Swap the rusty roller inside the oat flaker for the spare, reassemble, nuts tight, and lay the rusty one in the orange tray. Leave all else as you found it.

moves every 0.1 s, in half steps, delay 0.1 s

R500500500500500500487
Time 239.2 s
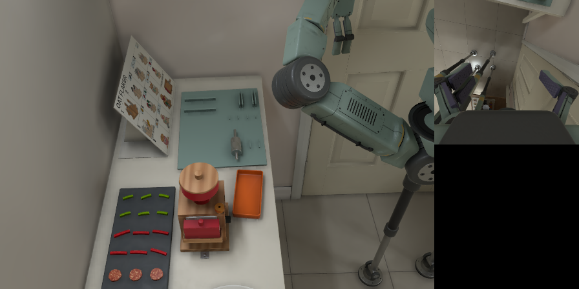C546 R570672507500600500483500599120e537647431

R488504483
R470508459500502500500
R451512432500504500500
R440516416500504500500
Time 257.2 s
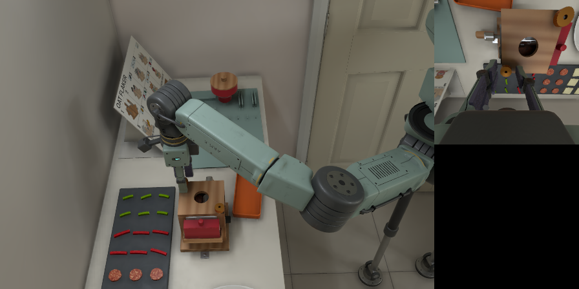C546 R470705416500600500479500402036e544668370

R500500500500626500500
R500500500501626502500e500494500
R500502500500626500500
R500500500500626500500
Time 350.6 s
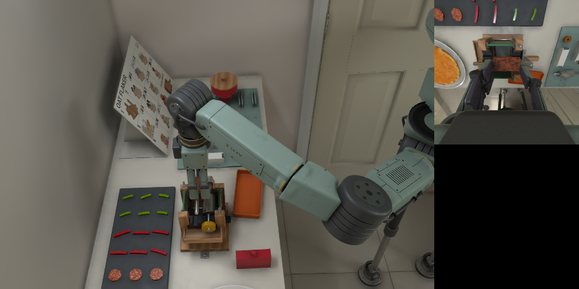C546 R483699414500600500500500600053e553662363

R554500598
R555510602
R557520599502498499500
R556524598
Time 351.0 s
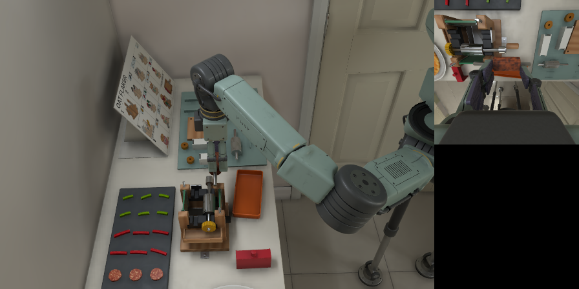C546 R494701434500600500499500600053e550660367

R554528596
R552532597
R552538597
R551540593e458522545
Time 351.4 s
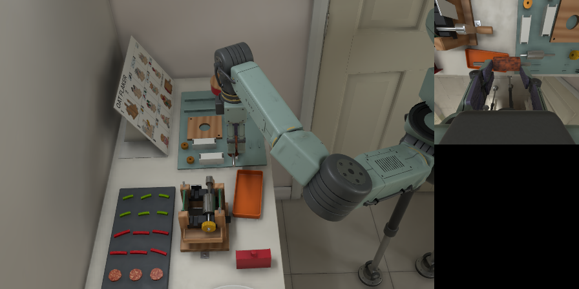C546 R505708454500600500499500600053e545660374

R552546591e454530548
R549554589
R545564582500498500500
R539568571
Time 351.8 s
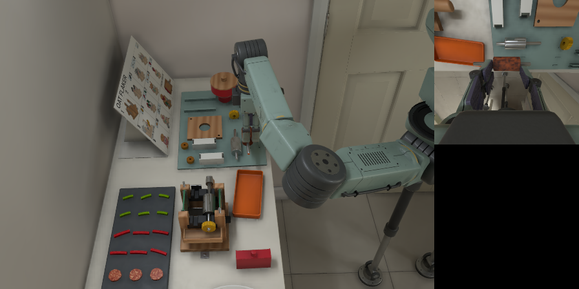C546 R515719472500600500498500600053e536664385

R525566545
R512556519
R504540505
R500522500
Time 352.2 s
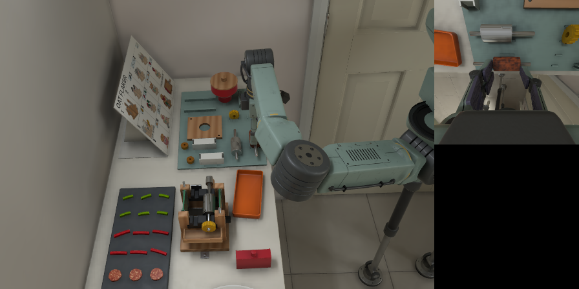C546 R518731478500600500498500600053e532669389

hold
hold
R499502498500500500510
R499502498500500500509
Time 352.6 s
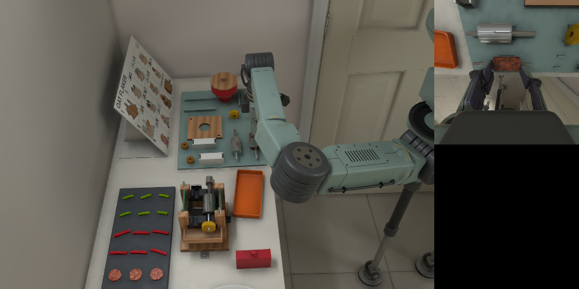C546 R518732478500600500498500600055e532669389

R500502500
hold
R500498500
R500490500
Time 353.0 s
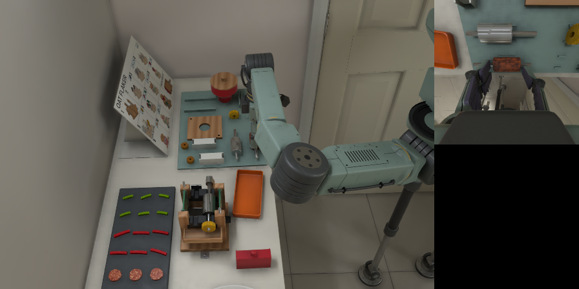C546 R518732478500600500498500600063e532669389

R500480500500496500500
R498476501500472500500
R497478499500444500500
R493480498500428500500e504488501
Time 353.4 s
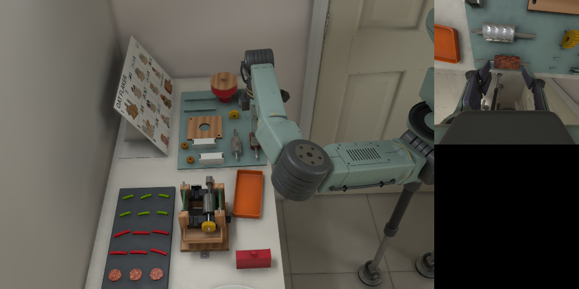C546 R518728478500600500479500598063e533666389

R491482499500424500500e499504498
R487484498500420500500
R486486496500416500500e500500500
R481486493500410500500e499504498
